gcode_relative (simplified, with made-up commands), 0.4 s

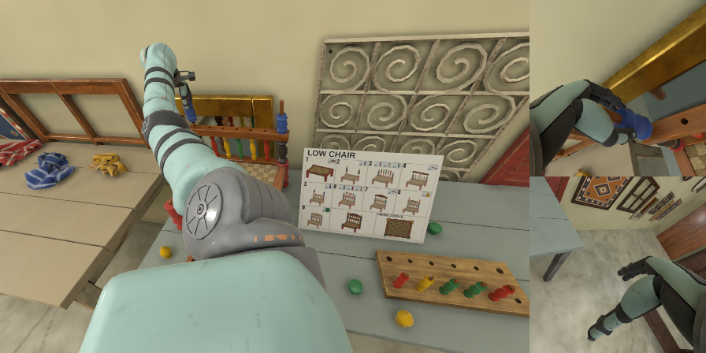R 534 -211 399, -1 0 -100, 100 0 -1, 81, tips 13 -10 103, 18 89 104, 3 90 105. L -146 882 373, 0 0 -100, -2 -100 0, 29, tips 13 -17 104, 20 -58 105, 5 -59 106. Base. Head 81 43. Camera 40 85 712, 6 72 -69, 99 -15 -7

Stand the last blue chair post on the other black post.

T2 G91 G1 X-0.8 Y-1.3 Z-9.8 A0.8 B0.8 C0.1 S14.7
